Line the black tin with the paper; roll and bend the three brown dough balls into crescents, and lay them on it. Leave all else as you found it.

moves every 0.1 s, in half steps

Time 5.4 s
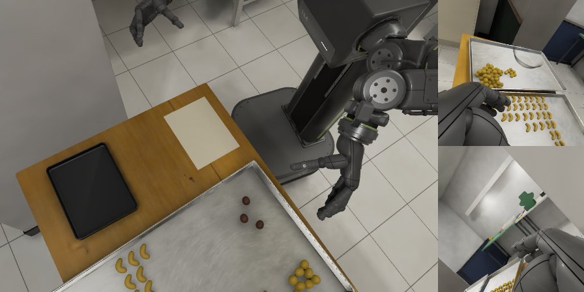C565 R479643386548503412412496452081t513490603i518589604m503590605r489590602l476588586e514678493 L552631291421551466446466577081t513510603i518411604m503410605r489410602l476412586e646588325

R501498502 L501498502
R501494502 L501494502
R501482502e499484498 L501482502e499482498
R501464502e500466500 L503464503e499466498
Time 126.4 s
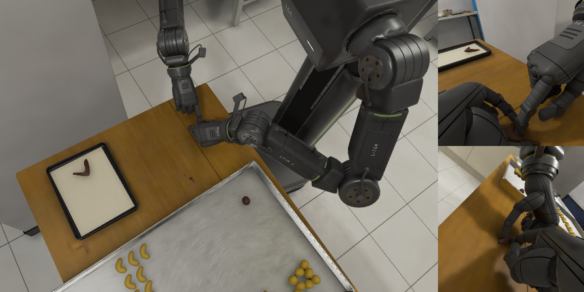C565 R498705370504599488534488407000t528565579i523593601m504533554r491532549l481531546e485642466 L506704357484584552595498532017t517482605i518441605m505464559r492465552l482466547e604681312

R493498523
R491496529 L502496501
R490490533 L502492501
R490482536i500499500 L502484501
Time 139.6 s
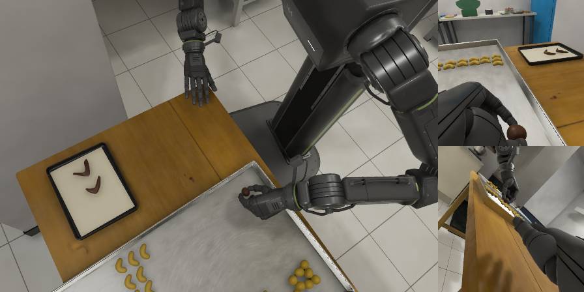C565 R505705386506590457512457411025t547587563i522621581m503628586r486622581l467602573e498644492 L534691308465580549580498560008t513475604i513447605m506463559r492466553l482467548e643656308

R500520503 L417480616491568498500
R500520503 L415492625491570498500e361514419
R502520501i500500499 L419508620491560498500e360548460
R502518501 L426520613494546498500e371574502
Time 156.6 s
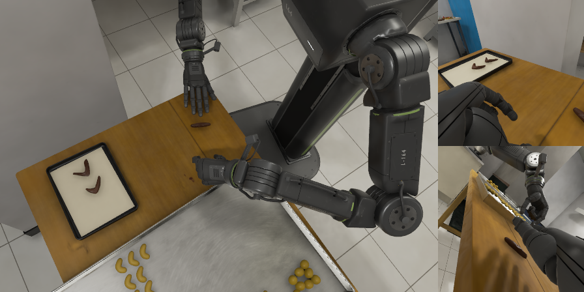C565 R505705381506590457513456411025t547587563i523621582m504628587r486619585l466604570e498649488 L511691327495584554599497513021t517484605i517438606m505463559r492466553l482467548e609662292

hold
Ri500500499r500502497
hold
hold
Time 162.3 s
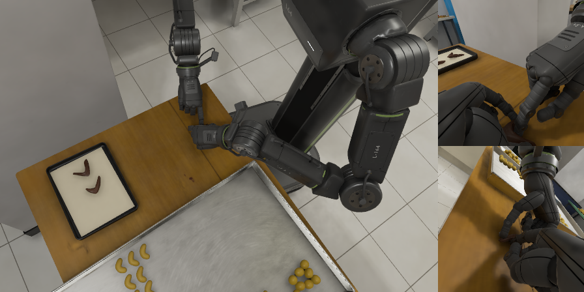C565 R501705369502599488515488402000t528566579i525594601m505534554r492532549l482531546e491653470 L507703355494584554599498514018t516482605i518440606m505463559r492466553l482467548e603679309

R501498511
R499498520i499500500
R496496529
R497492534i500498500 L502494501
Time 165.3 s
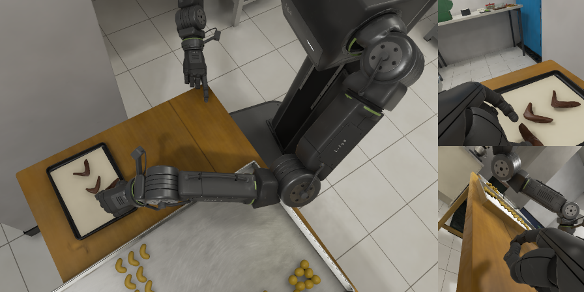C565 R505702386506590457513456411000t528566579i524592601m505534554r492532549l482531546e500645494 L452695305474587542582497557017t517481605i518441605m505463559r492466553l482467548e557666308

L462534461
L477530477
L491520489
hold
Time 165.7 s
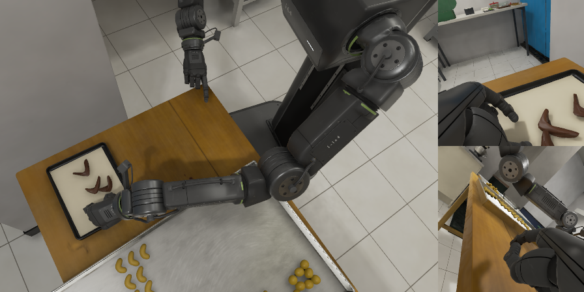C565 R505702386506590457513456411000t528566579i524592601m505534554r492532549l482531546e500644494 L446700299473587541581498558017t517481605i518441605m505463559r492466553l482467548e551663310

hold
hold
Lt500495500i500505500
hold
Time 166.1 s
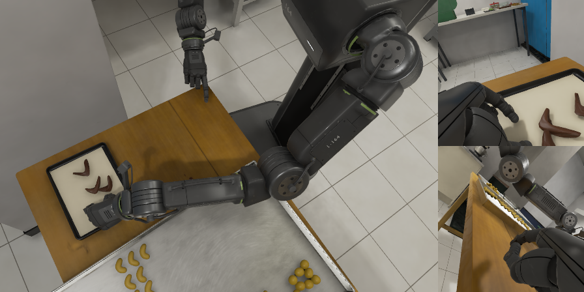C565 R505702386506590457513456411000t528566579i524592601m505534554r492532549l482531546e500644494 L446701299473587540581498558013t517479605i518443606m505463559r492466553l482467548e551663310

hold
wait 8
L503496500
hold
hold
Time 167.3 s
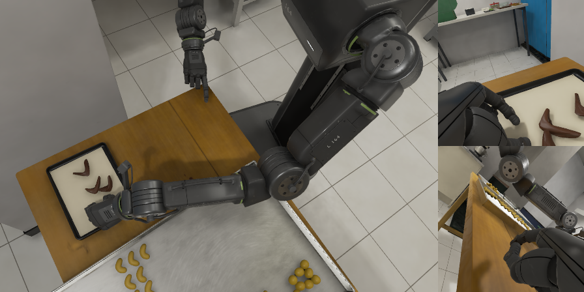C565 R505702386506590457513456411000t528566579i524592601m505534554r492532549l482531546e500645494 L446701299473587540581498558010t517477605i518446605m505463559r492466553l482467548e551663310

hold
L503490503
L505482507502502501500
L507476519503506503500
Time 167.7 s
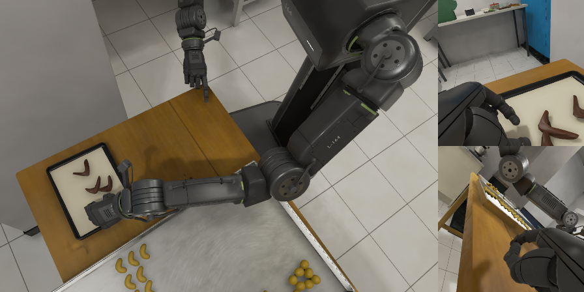C565 R505702386506590457513456411000t528566579i524592601m505534554r492532549l482531546e500645494 L447699300473587541581498558010t517477605i518446605m505463559r492466553l482467548e552663310

L509474532507510504500
L515480547510514506500
L518490555515518507500
L516502551513518509500
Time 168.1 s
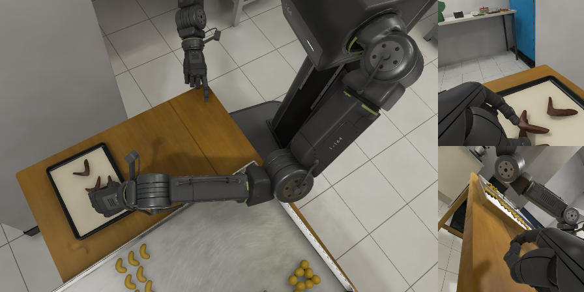C565 R505702386506590457513456411000t528566579i524592601m505534554r492532549l482531546e500645494 L449696308474583549586498551009t517477605i518446605m505463559r492466553l482467548e554666310

L513512540512514508500
L509520524507510504500
L505526512
L503522503
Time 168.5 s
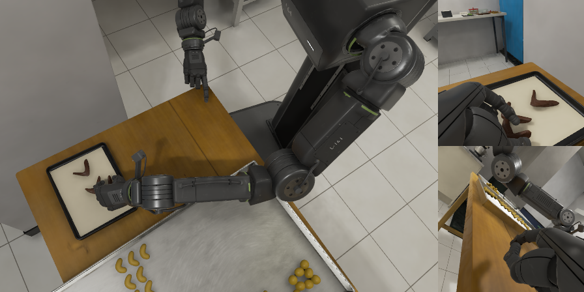C565 R505702386506590457513456411000t528566579i524592601m505534554r492532549l482531546e500645494 L450700312475581553589498546009t517477605i518446605m505463559r492466553l482467548e556668311

L502516501
hold
hold
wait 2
Lt500494500i500505500
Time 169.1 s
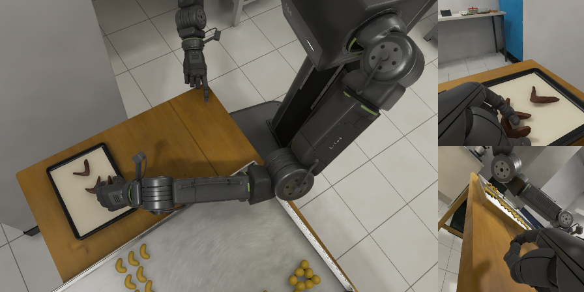C565 R505702386506590457513456411000t528566579i524592601m505534554r492532549l482531546e500645494 L450701312475581553589498546009t517477605i518446605m505463559r492466553l482467548e556668312

hold
hold
Lt500498500i500502500
hold
hold
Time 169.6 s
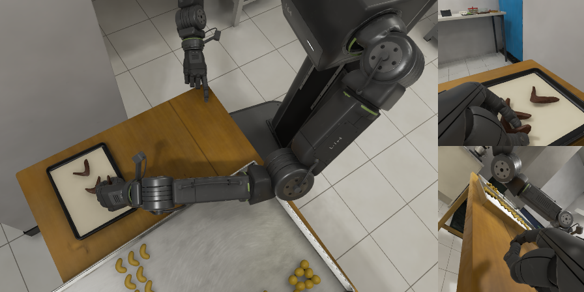C565 R505702386506590457513456411000t528566579i524592601m505534554r492532549l482531546e500645494 L450701312475581553589498546001t517471605i518451606m505463559r492466553l482467548e556668312

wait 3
L504496498
L505492494
L508488491499498502500
L509484487
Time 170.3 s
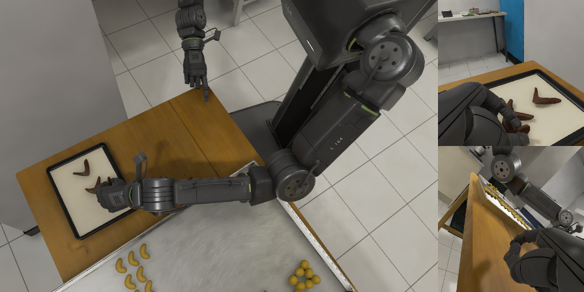C565 R505702386506590457513456411000t528566579i524592601m505534554r492532549l482531546e500645494 L450700311474581553589498546001t517471605i518451606m505463559r492466553l482467548e556668311

L508484488
L508488491
hold
L504496498
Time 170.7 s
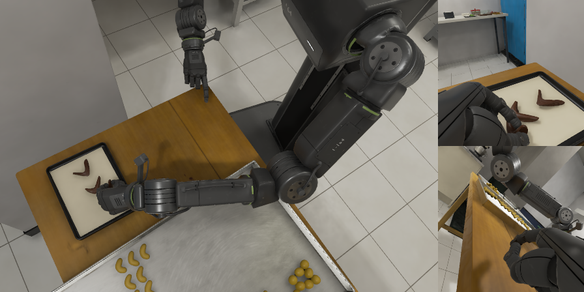C565 R505702386506590457513456411000t528566579i524592601m505534554r492532549l482531546e500645494 L451698310474581553589498546001t517471605i518451606m505463559r492466553l482467548e558668310

hold
hold
L501496496498498499500
L504494490498496499500
L503490479497496497500
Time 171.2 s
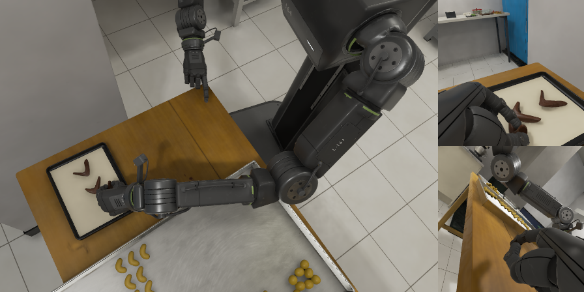C565 R505702386506590457513456411000t528566579i524592601m505534554r492532549l482531546e500645494 L451698308474581552588498548001t517471605i518451606m505463559r492466553l482467548e557668310

L504490469494496495500
L500492460491496495500
L498496456490498494500
L499502459490498494500
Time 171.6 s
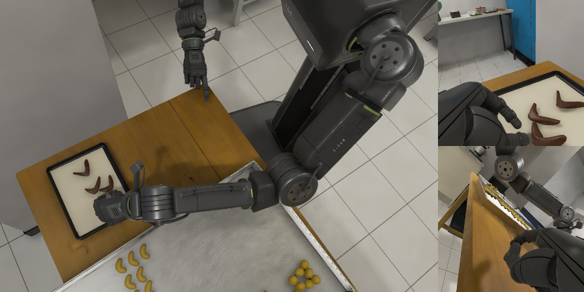C565 R505702386506590457513456411000t528566579i524592601m505534554r492532549l482531546e500645494 L451697301476585547587497549001t517471605i518451606m505463559r492466553l482467548e556665308

L499502470491500495500
hold
L502500494
hold
hold
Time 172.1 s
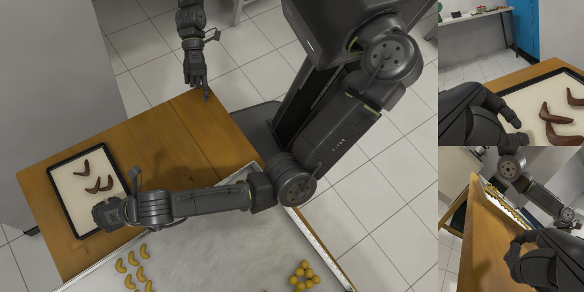C565 R505702386506590457513456411000t528566579i524592601m505534554r492532549l482531546e500645494 L451698298477587545587497549001t517471605i518451606m505463559r492466553l482467548e555663307

L499502502494500498500
L497506503488500495500
L495508509485500493500
L495510514484500491500
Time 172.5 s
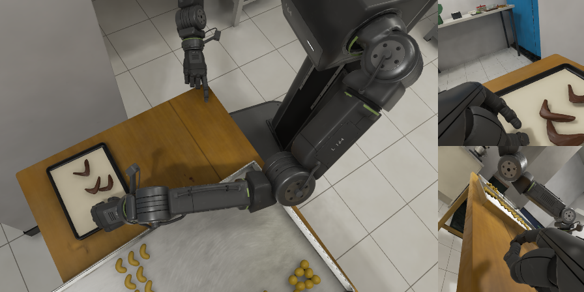C565 R505702386506590457513456411000t528566579i524592601m505534554r492532549l482531546e500645494 L450699298480589540587498549001t517471605i518451606m505463559r492466553l482467548e554663307

L494510519484500491500
L496510517482500490500
L497508513484500491500
L498504509488500492500
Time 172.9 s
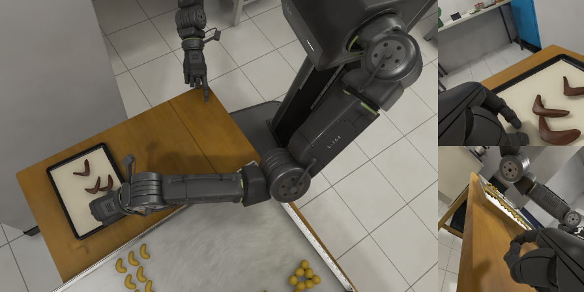C565 R505702386506590457513456411000t528566579i524592601m505534554r492532549l482531546e500645494 L449701301485594531587498550001t517471605i518451606m505463559r492466553l482467548e551663309

hold
L500500503
hold
hold
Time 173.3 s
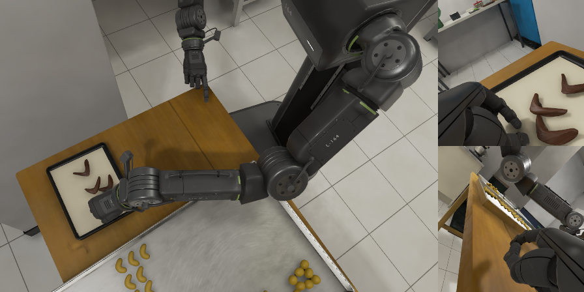C565 R505702386506590457513456411000t528566579i524592601m505534554r492532549l482531546e500645494 L449702302487595528587497550001t517471605i518451606m505463559r492466553l482467548e550662310

hold
Lt500507500i500494500
hold
hold
hold
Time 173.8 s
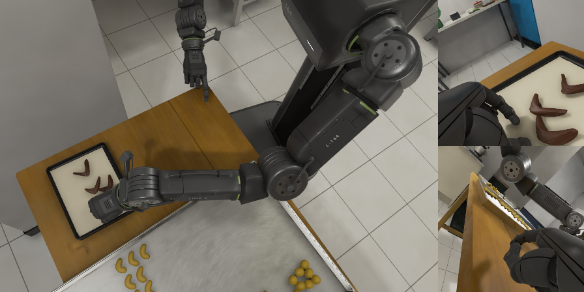C565 R505702386506590457513456411000t528566579i524592601m505534554r492532549l482531546e500644494 L449702302487595528587497550011t517478605i518445606m505463559r492466553l482467548e550662310

hold
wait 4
L503492500
L503484503
L502476513501502498500
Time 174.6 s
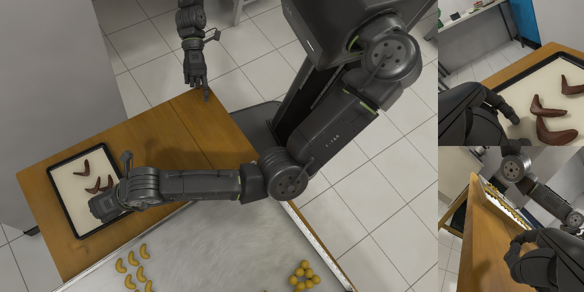C565 R505702386506590457513456411000t528566579i524592601m505534554r492532549l482531546e500645494 L449701302487595528587497550011t517478605i518445606m505463559r492466553l482467548e550662310

L505476525504504498500
L503482542508508497500
L505492552514508496500
L505502549514508496500
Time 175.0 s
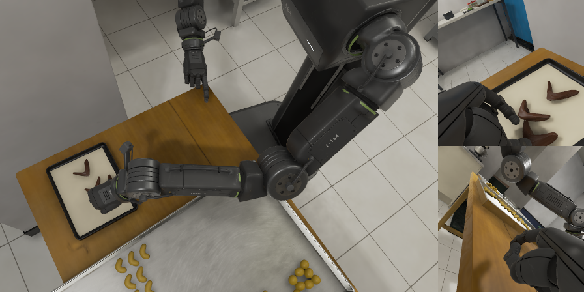C565 R505702386506590457513456411000t528566579i524592601m505534554r492532549l482531546e500645494 L449698308490594533588494546011t517478605i518445606m505463559r492466553l482467548e550662310

L504512538511506496500
L503518521
L502520510
L504514498
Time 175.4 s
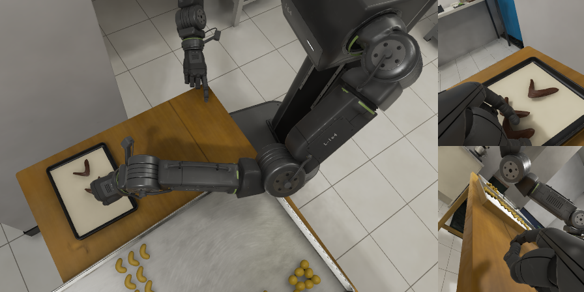C565 R505702386506590457513456411000t528566579i524592601m505534554r492532549l482531546e500645494 L450700313492592538589490544011t517478605i518445606m505463559r492466553l482467548e549663312

L506506490
L509500481
L510498474
L506498468
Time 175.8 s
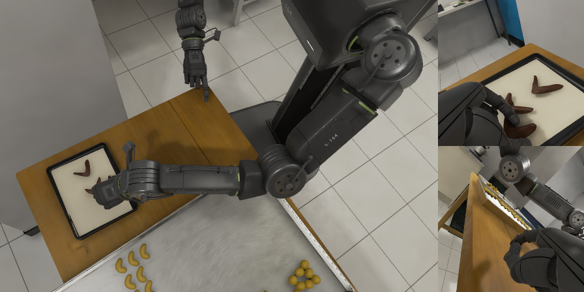C565 R505702386506590457513456411000t528566579i524592601m505534554r492532549l482531546e500644494 L451701310492592538589490544011t517478605i518445606m505463559r492466553l482467548e550663311

L503498466
L500498463
L499500465
L499498470
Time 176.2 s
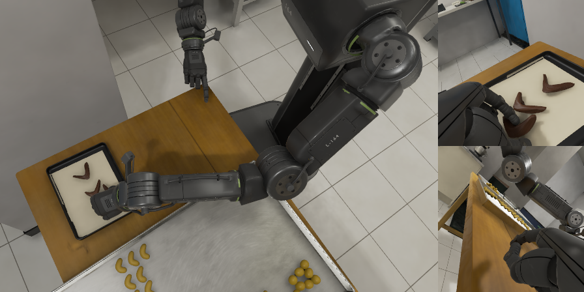C565 R505702386506590457513456411000t528566579i524592601m505534554r492532549l482531546e500645494 L451702304492592538589490543011t517478605i518445606m505463559r492466553l482467548e549661310

L500498479
hold
L501498496
hold
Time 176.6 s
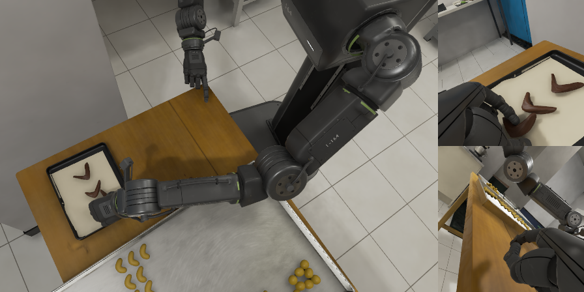C565 R505702386506590457513456411000t528566579i524592601m505534554r492532549l482531546e500645494 L450701301492592538589490544011t517478605i518445606m505463559r492466553l482467548e549660309

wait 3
L502500501
L502504501
L499506502
hold
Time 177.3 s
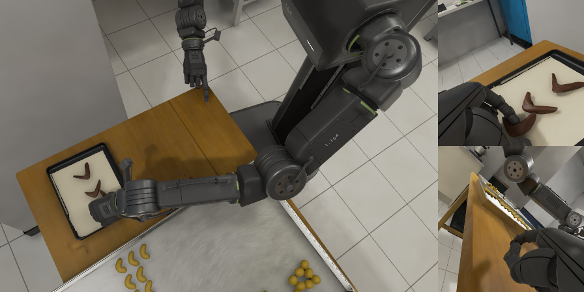C565 R505702386506590457513456411000t528566579i524592601m505534554r492532549l482531546e500644494 L450702301492592538589490544011t517478605i518445605m505463559r492466553l482467548e548660310

L500504503i500499500
L500504506i500497500
L499504507i500496500
L499502510i501494501
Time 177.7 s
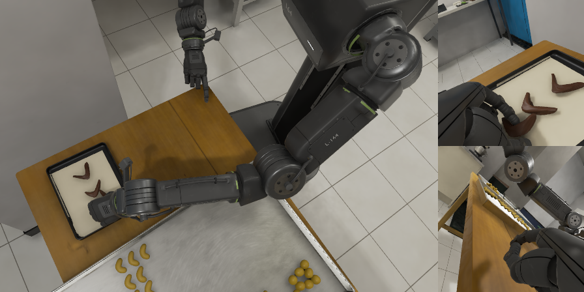C565 R505702386506590457513456411000t528566579i524592601m505534554r492532549l482531546e500645494 L450702302492592537589490544011t517478605i517446605m505463559r492466553l482467548e548660310

L498502511i501493501
L498502511i501493502
L498502509
Li500496502
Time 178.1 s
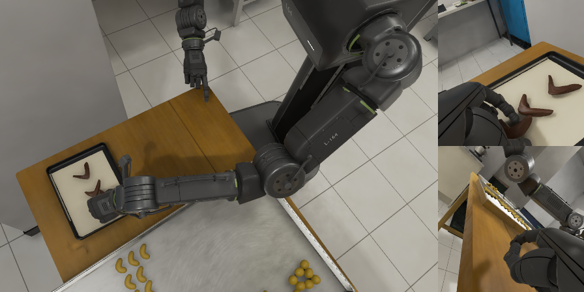C565 R505702386506590457513456411000t528566579i524592601m505534554r492532549l482531546e500645494 L449702303492592537589490544013t517478605i518442606m505463559r492466553l482467548e548660311

Li499498501
Li499501501
Li499503500
Li499505499
Li499503498
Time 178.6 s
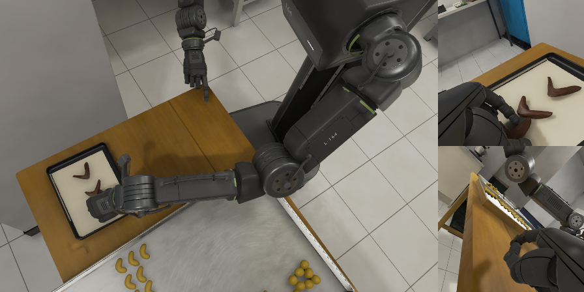C565 R505702386506590457513456411000t528566579i524592601m505534554r492532549l482531546e500645494 L448702303491592537590491544011t517478605i517445606m505463559r492466553l482467548e547660311

L503504503i500501499
L502500501i500499499
L503496500500500500500i501498499
L504492501
L509492502i501499500
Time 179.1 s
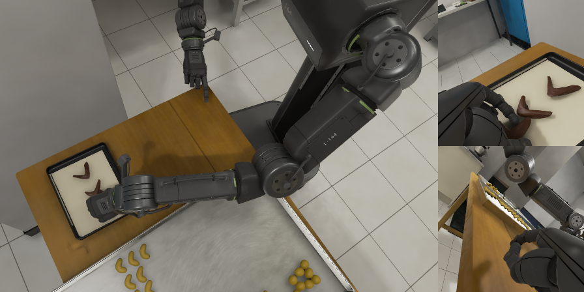C565 R505702386506590457513456411000t528566579i524592601m505534554r492532549l482531546e500645494 L448702303492592537589490544012t517478605i518444604m505463559r492466553l482467548e547660311

L513494503i500500501
L513494503
L510492504
L507482501
